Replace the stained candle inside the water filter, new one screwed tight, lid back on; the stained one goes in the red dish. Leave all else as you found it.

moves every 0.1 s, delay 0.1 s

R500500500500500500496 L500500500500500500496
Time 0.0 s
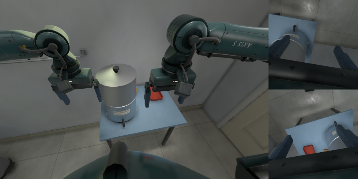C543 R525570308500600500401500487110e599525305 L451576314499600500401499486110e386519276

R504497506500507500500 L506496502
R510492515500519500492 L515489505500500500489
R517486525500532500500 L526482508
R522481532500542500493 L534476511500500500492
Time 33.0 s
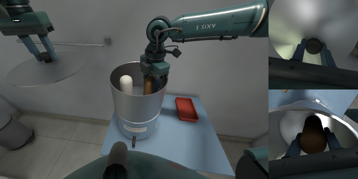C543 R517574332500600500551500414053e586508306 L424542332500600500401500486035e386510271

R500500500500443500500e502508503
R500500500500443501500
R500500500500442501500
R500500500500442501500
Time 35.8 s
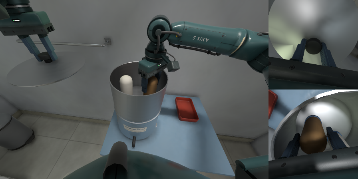C543 R517573332500600500419500441064e588527312 L424542332500600500401500486035e386510271

R500499500500559499500
R500500500500558499500
R500500500500559500500
R500500500500559500500
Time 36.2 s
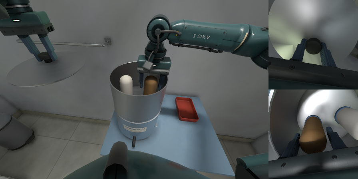C543 R517573332500600500403500525064e588524311 L424542332500600500401500486035e386510271

R500500499500559500500e499491498
R500500499500559500500
R500500500500559500500
R500500500499560500500
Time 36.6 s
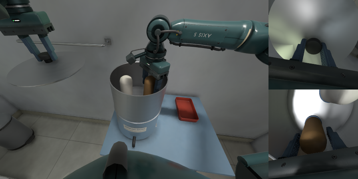C543 R517573332500600500468500595064e588520310 L424542332500600500401500486035e386510271

R500500500499559500500e500491497
R500499500500560500500
R500499500500559499500
R500500500500558499500
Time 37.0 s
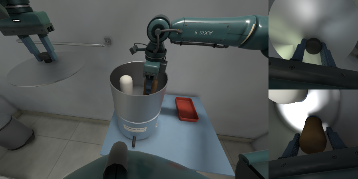C543 R517573332500600500554500584064e588516309 L424542332500600500401500486035e386510271

R500500500500558500500
R500500500500560500500e499489496
R501500500500559500500
R500500500500559499500
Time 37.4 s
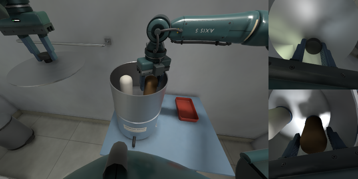C543 R517573332500600500597500523064e588514308 L424541332500600500401500486035e386510271

R500500500499559500500
R500500500500557500500
R501500500500547500500
R500499499500535500460e497491497
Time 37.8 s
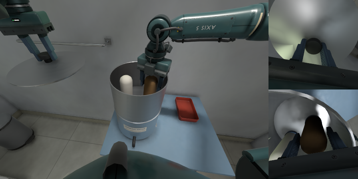C543 R517573332500600500581500441064e587510307 L424541332500600500401500486035e386510271

R500500499500519500460
R500500500500508500460
R500500500500502500460
R500500500500500500490
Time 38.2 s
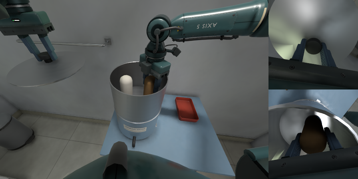C543 R517573332500600500555501417053e587508306 L424541332500600500401500486035e386510271

R500500500500500500490
R500500500500500500490
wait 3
R500500500500476500500
R500500500500453500500
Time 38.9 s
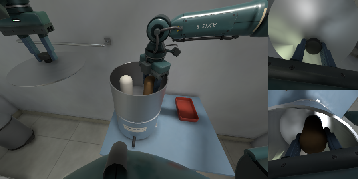C543 R517573332500600500559501419053e587508306 L424541332500600500401500486035e386510271

R500500500500444500500
R500500500500443500500e501508503
R500500500500444500500
R500500500500443500500
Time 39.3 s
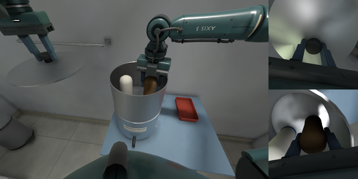C543 R517573332500600500599500488053e587513308 L424541332500600500401500486035e386510271

R500500500500443500500
R500500500500444501500e501506502
R500500500500444501500
R500500500500444501500
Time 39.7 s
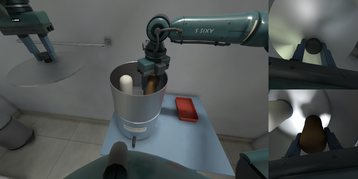C543 R517573332501600500574500567053e588516309 L424541332500600500401500486035e386510271

R499500500500443501500
R499500500500443501500e501507502
R499500500500444501500
R499500500500444501500
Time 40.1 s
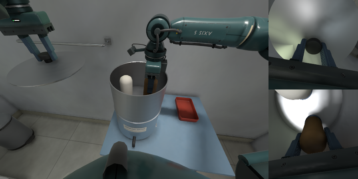C543 R517573332501600500499500600053e588519310 L424542332500600500401500486035e386510271

R499500500500443501500
R499500500499443501500e502506501
R499500500499444501500
R499500500499444501500
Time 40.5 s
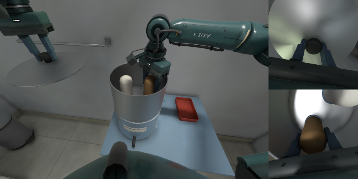C543 R517573332501600501425500566053e588522311 L424542332500600500401500486035e386510271

R500500499499443501500e501506501
R500500499499443501500
R500499499499444501500
R500498499499444501500
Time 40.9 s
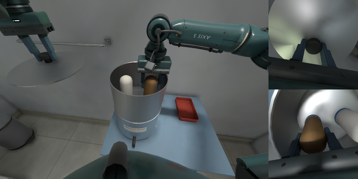C543 R517573332501600501401501488053e588525312 L424542332500600500401500486035e386510271

R500497499499443501500e499504501
R500495499499447501500
R500496500499467500500
hold
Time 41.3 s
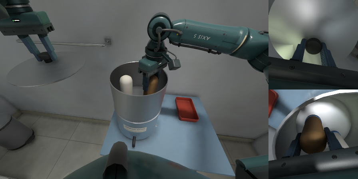C543 R517571332499600500438500421053e588527312 L424541332500600500401500486035e386510271

R500499500500498500500
hold
hold
R500488499500501500500
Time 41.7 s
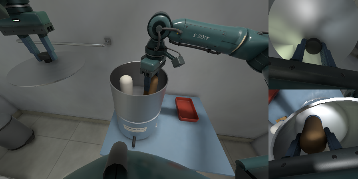C543 R517571332500600500442500418053e588527312 L424541332500600500401500486035e386510271

R500476500500502500500
R500464500501507500500
R500457502502513501500e497476495
R502448505504521502500e498471492
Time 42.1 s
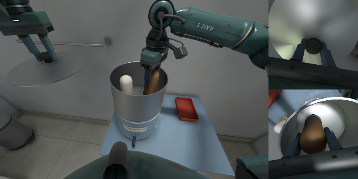C543 R517560332500600501436500423053e587520311 L424541332500600500401500486035e386510271

R506442508505529503500e500464487
R511444512507536505500e505463481
R516452515509542507500e510472481
R522466518509546509500e516485483
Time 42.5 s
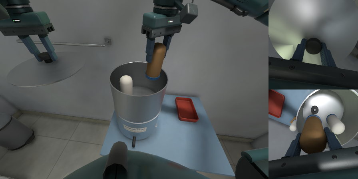C543 R520537337496599511408500460053e589506304 L424542332500600500401500486035e386510271

R527480519509547510500e521494484
R531496518508547511500e526503484
R534506517507547512500e528508484
R537516517505547514500e530514484
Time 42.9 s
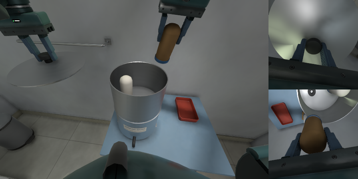C543 R530530344494596526403488520053e596505299 L424542332500600500401500486035e386510271

R538524516505547515500e530518484
R539532515504547515500
R539538514504546516500
R538543513503545516500
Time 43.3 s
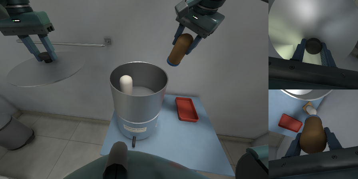C543 R549543352496592538451465580053e612516290 L424542332500600500401500486035e386510271

R538546512503545517500
R538549511503544517500
R536551510503543518500
R534552509503541518500
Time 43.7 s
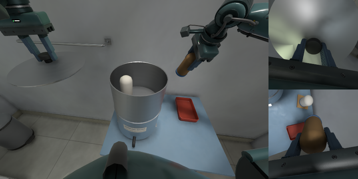C543 R565564357500590544520457588053e621528283 L424542332500600500401500486035e386510271

R533553509504541518500
R531553508504540518500
R530554507503540519500
R528555507503539519500
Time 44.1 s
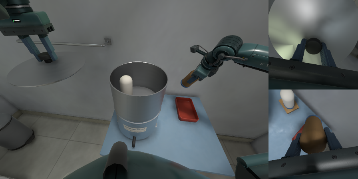C543 R580587360503588548576467556053e626537276 L424542332500600500401500486035e386510271

R526554507504538518500
R521548505503534516500
R515540503503529515500e499506504
R509531503503523512500
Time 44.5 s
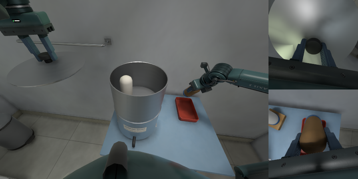C543 R590610363507587549599489507053e626542276 L424542332500600500401500486035e386510271

R505521502502516509500
R502511500500509505500
R501502500500503502500
hold
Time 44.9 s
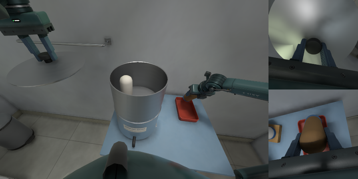C543 R592618363507587549599500487053e625543277 L424542332500600500401500486035e386510271

hold
R497510498501500500507
R495520497
R495523497
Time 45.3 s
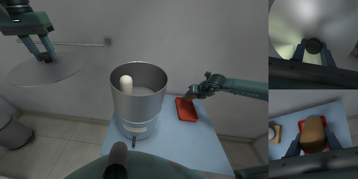C543 R591621363507587550599500486053e625544278 L424542332500600500401500486035e386510271

R496519498500499499500
R497516495
R499514492
R499511489
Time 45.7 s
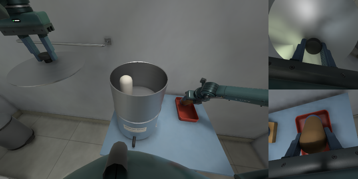C543 R590629361507586550599499487054e624546280 L424542332500600500401500486035e386510271

R498513485
R498516484
R499517485
R499517486
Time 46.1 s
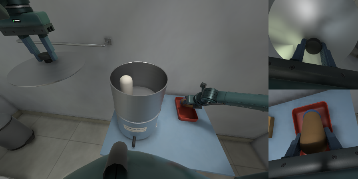C543 R589632357507586551599500487053e625547278 L424542332500600500401500486035e386510271

R499516488
R499516489
R499516491
R499517492
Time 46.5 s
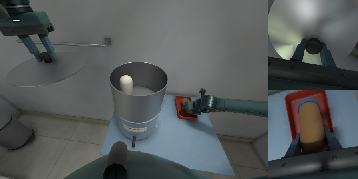C543 R589640351507586551599500487053e625550277 L424542332500600500401500486035e386510271

R499516494499500500513e497503505
R500510496e498500504
hold
hold
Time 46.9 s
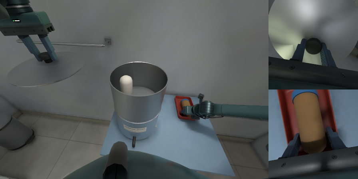C543 R588645349507586550599500487066e624551278 L424542332500600500401500486035e386510271

hold
R500500500
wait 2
R500489500
R500477500
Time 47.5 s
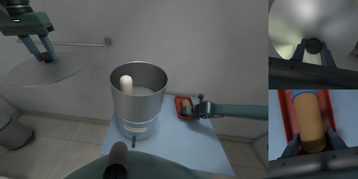C543 R588645349507587550599500487066e625550278 L424542332500600500401500486035e386510271

R499469501499495498500
R496468503498488494500
R489467510495475487500
R482467517491463482503
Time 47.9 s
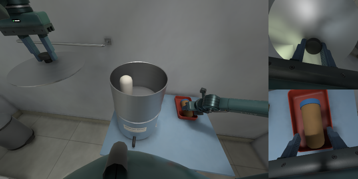C543 R587631350506587549600493500066e626546275 L424542332500600500401500486035e386510271

R476470522489457480500e487486528
R474473524489454481503
R473475524489453482500
R473478523489453484500
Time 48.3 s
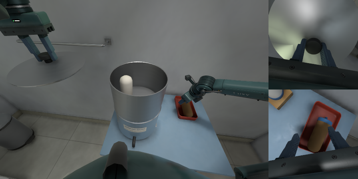C543 R578620358504592539579473554071e621541284 L424542332500600500401500486035e386510271

R472478523490452486500
R473479523490452488504e471488531
R472481522490451489500e468487530
R471482521490451490500
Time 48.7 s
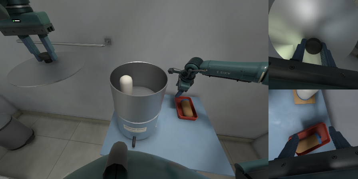C543 R566611368502597526518474595075e610536298 L424542332500600500401500486035e386510271

R471484520491451492500
R470487519491451494504
R471491516491454496500
R473494513492458498500
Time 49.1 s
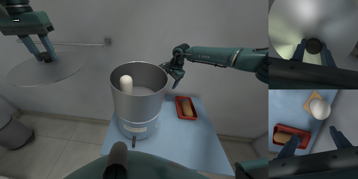C543 R552603378501600510440493579079e589534312 L424541332500600500401500486035e386510271

R479497510494468499500
R485499507496477500500
R492500504498488500500
hold
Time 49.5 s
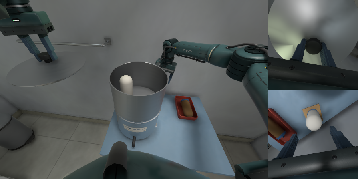C543 R544602382500600501413499549079e580536316 L424541332500600500401500486035e386510271

R500500500500499500500
hold
hold
R501505500500497500497
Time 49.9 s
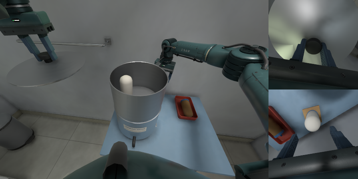C543 R544602382500600500411500546079e579536317 L424541332500600500401500486035e386510271

R501512500500493500500
R500519499501490500497
R500524499501490500494
R500526499500492500500
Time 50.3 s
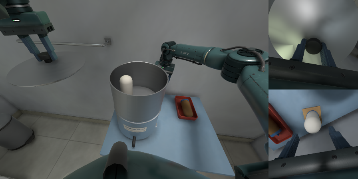C543 R544608382500600500407500536070e579540317 L424541332500600500401500486035e386510271

R500528499500495499497
R500528500
R500527500500500500500
R500523500
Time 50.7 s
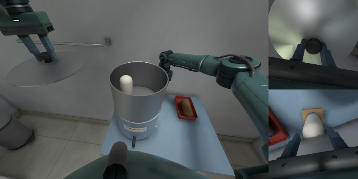C543 R544620382501600500405500530067e576546317 L424541332500600500401500486035e386510271

R500518500
R500509500
R500503500
hold
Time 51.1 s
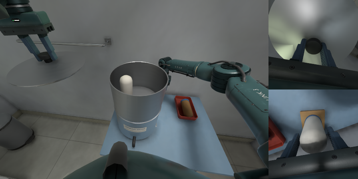C543 R544626382500600500405500530067e575549317 L424541332500600500401500486035e386510271

R500500500500500500460
R500499500500500500460
R500499500500500500460
R500499500500500500460
